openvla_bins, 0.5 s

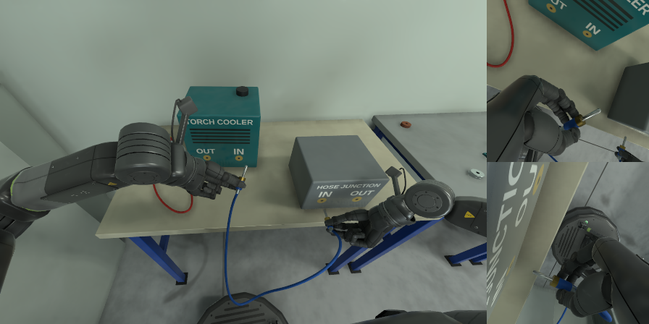R 244 176 527, -90 18 39, 39 74 55, 9, tips 14 34 124, 24 58 126, 7 58 125, -10 43 56, -22 42 51. L -14 51 442, 85 37 38, 42 -3 -91, 10, tips 15 -33 124, 25 -57 125, 6 -59 125, -10 -43 56, -22 -41 51. Base. Head -9 46. Camera 561, 0 -69 -73

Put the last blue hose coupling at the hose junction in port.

133 123 134 141 114 137 0 128 128 128 128 128 128 128 128 128 128 128 128 128 128 128 136 143 146 126 127 129 0 128 128 128 128 128 128 128 128 128 128 128 128 128 128 128 128 128 128 128 128
